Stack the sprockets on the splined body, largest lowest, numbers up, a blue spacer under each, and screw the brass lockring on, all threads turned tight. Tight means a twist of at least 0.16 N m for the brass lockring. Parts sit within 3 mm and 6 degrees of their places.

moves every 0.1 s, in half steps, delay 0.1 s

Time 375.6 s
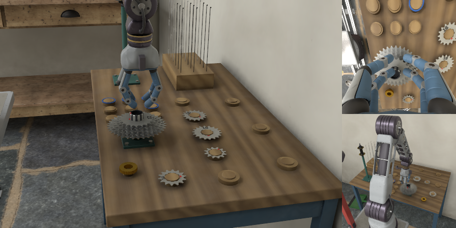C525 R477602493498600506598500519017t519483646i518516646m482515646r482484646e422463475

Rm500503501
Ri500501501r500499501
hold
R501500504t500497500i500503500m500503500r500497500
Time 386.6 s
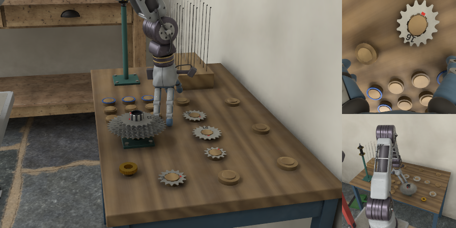C525 R499626534511599507484508402126t518399627i518600630m482602629r482398629e444487503

R538500494
R530500493
R523500496
R516500499
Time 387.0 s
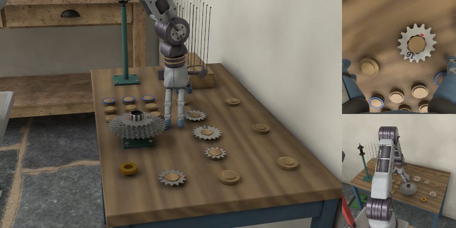C525 R506626532511599507484508402126t518399627i518600630m482602629r482398629e447490501

hold
R502500498
hold
hold
hold
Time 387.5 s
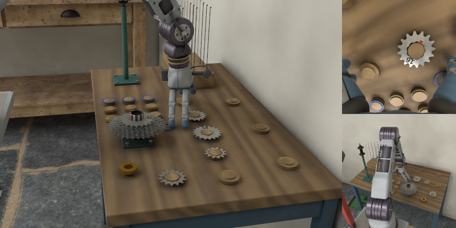C525 R507626532511599507484508402126t518399627i518600630m482602629r482398629e448490501

hold
R500486500t500503503i500496503m500496503r500504503
R500472500t500507506i500492505m500492505r500508505
R500470498500496500500t500510508i500489507m500489507r500511507
R499478496498490502500t500511508i500488507m500488507r500512507
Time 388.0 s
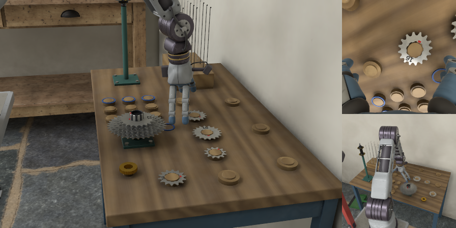C525 R507622532512599507485508402126t518404631i518595633m482597632r482403632e446488501

R497480493497484504500t500511508i500489507m500489507r500511507
R497478491497480504500t500511508i500490507m500490507r500510507
R494480485499478504500t500510507i500490507m500490507r500510507
R489482480500478502500t500510506i500489506m500489507r500511507
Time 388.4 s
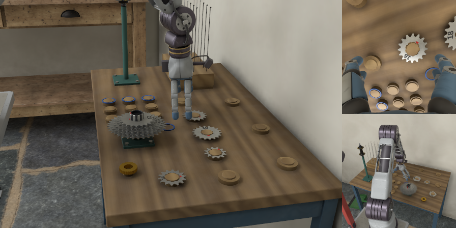C525 R507618530508599506498507400126t518419643i518581643m482583642r482417642e444485498

R484486473498478502500t500509504i500488504m500488505r500512505
R481488470497478504500t500508502i500488502m500488503r500512503
R479494468497478504500t500506501i500490501m500489501r500511501
R477494466497478504500t500504500i500490500m500490500r500510500
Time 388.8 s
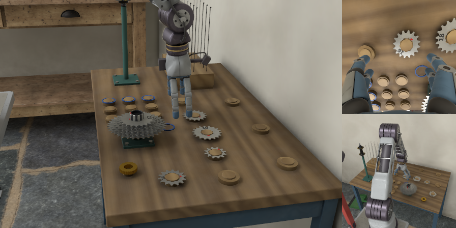C525 R503615524506600506514505401120t518430647i518566647m482567647r482433647e442482495

R478496464498478502500t500504500i500490500m500490500r500510500
R478498464498480502500t500506500i500490500m500490500r500510500
R479500468496480501500t500508500i500490500m500489500r500510500
R483502471495478503500t500510500i500489500m500489500r500511500
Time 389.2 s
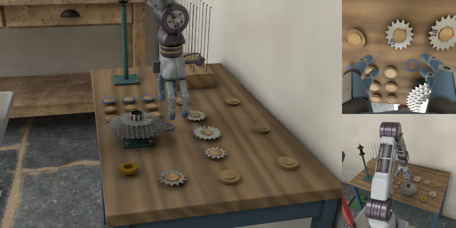C525 R499615518504600505526504404103t518436647i518555647m482557647r482444647e441480492

R485502471497478504500t500510500i500489500m500489500r500511500
R489502472497478504500t500509500i500489500m500489500r500511500
R494504477496478501500t500509500i500489500m500489500r500511500
R497506479496478501500t500509500i500489500m500488500r500512500
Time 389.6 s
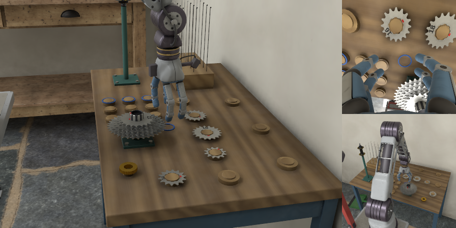C525 R496615512501600503543502410074t518450647i518541647m482541647r482458647e441478489

R497506483498478502500t500509500i500488500m500488500r500512500
R498504486498480502500t500509500i500495500m500489500r500511500
R500504490496482501500t500509500i500495500m500495500r500505500
R499502492498486500500t500510500i500496500m500496500r500504500
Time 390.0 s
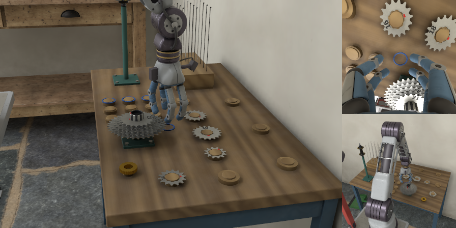C525 R495616509500600501554501416055t518460647i518532647m482530647r482470647e441479488

R499502496498492500500t500510500
Rt500506500
Rt500502499i500498499m500498499r500502499
Rt500503500i500499500m500500499r500501500
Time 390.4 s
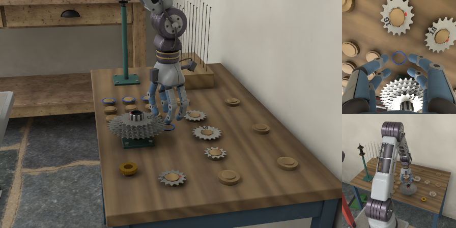C525 R495617508500600500559500419039t518472647i518527647m482527646r482473647e441479488

Rt500502500
Rm500501500r500499500
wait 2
R500516500
R500532500
R500540500
R500532500
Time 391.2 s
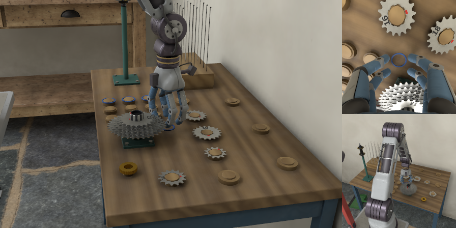C525 R495622508500600500559500419039t518472647i518527647m482527646r482472647e444482489

R500520500
hold
R500502500
hold
Ri500501500
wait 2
Rt500504500i500496500m500497500r500503500
Rt500506500i500495500m500496500r500505500
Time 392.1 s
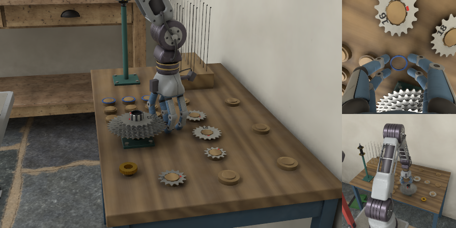C525 R495624508500600500558500419038t518473647i518527646m482527646r482473646e446483490

hold
Rt500506499i500495500m500496500r500505500
Rt500506499i500495500m500496500r500505500
Rt500505500i500495500m500496500
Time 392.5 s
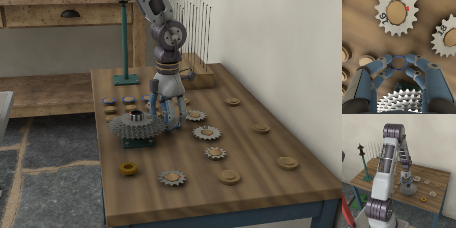C525 R495624508500600500559500419024t518481646i518521646m482522646r482479646e446483490

Rt500504500i500495500m500496500r500505500
Rt500504500i500495500m500496500r500504500
Rt500504500i500495500m500496500r500504500
Rt500504500i500500501m500496500r500499500
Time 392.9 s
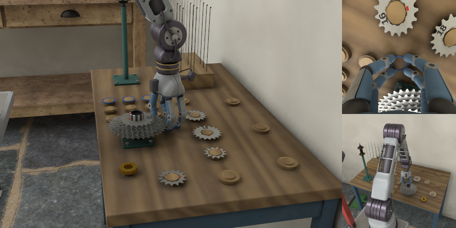C525 R495624508500600500558500419016t518485646i518518647m482518646r482482647e446483490

Rt501500500i500498500m500499500r500501500
Rt500503498i500494498m500495498r500506498
hold
hold
hold
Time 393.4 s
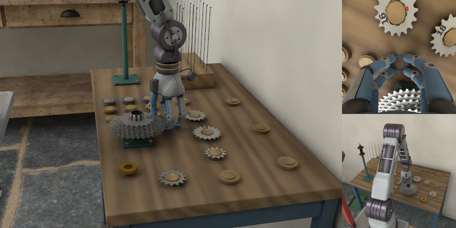C525 R495624508500600500558500419016t519486646i518517647m482518646r482482647e445483490

R500490500
R500476500502496500500
R500456500502482500500
R496442497502464498500
R485430483503444496500
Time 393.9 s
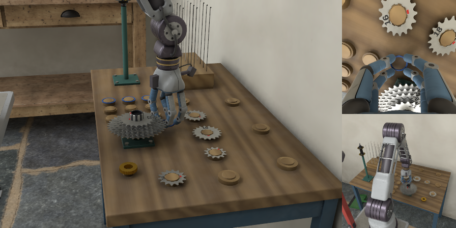C525 R495618508500600501565501424016t519486646i518517647m482518646r482482647e441478488

R466426462505430497500
R445436442506424499500
R431452429506424499500
R431468429506424499500
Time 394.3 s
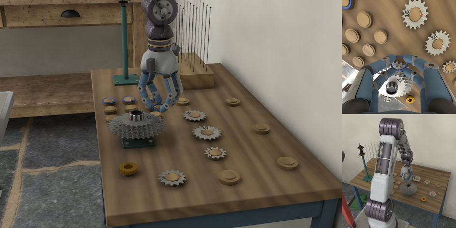C525 R487604499501600505593501463016t519486646i518517647m482518646r482482647e428467479

R441480439506426499500
R464500461504436501500
R481516481502448502500
R493516493502470502500
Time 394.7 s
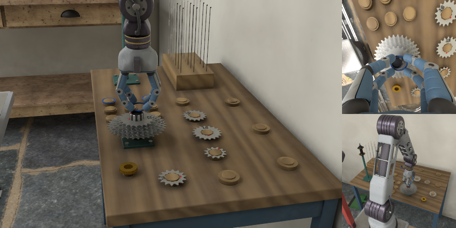C525 R477602489499600509600500510016t519486646i518517647m482518646r482482647e423464473

hold
R500500500500498500500
hold
hold
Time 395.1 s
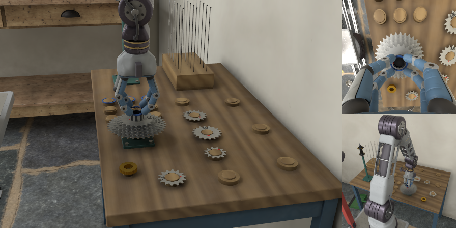C525 R476603488497600509598501519016t519486646i518517647m482518646r482482647e424464473

hold
R500504498
R498508498
R500508498
R502504500500500498500
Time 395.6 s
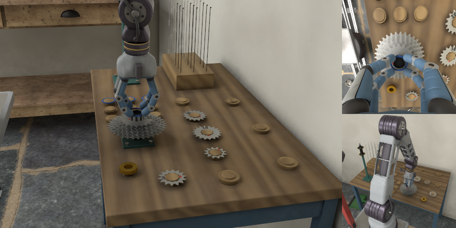C525 R476604488497600509598501519016t519486646i518517647m482518646r482482647e424464473

R502500502
R497500504
R499500504496500499500
R502502502492500499500
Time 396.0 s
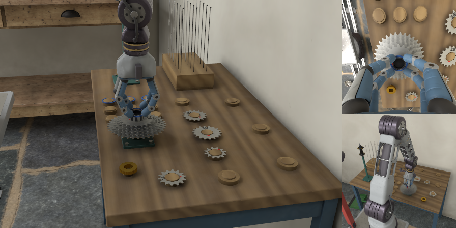C525 R476604488498600509598500519016t519486646i518517647m482518646r482482647e424464473

R502502502490500498500
R500502502490500498500
hold
hold
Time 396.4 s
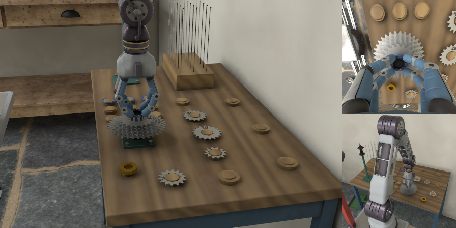C525 R476605489499600502598500519016t519486646i518517647m482518646r482482647e424464475

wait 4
R500502500498500500500
hold
hold
hold
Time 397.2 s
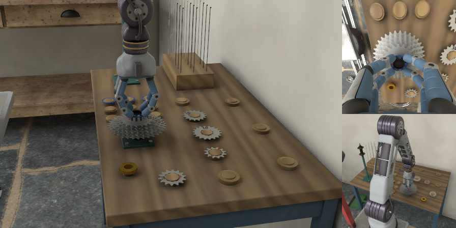C525 R476605489499600501598500519016t519486646i518517647m482518646r482482647e424465476

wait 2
Rt500501500i500496499m500497499r500504499
Rt500495500i500502499m500503499r500498499
Rt500488501i500509500m500509500r500491500
Rt499486501i500512500m500512501r500489500
hold
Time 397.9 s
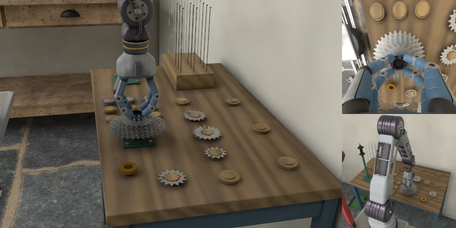C525 R476605489499600501598500519023t519480646i518519646m482520646r482480646e424465476

hold
Rm500502500
hold
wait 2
R500480500500482500500t500497500i500503500m500502500r500497500
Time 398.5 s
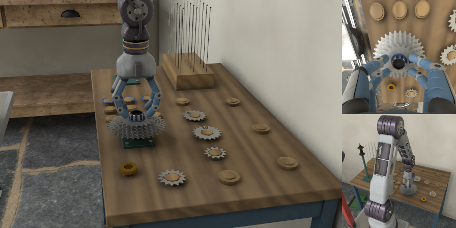C525 R476605489499600501598500519042t518471647i518529647m482529647r482471647e424465476

R508464501500460500500t500494500i500506500m500506500r500494500
R541470507500440500500t500491500i500509500m500509500r500491500
R577496513500428500500t500490500i500511500m500511500r500489500
R604524518500420500500t500489500i500512500m500512500r500488500
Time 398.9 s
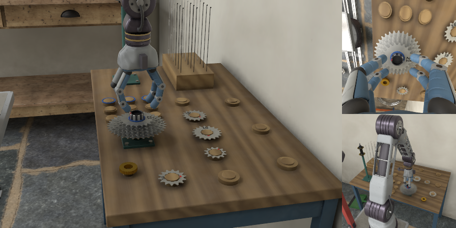C525 R479600489499600501591500542053t518465647i518534647m482534647r482466647e422463475

R615540518500418500500
R621552519500418498500
R616550520500420498500
R604546518500420498500
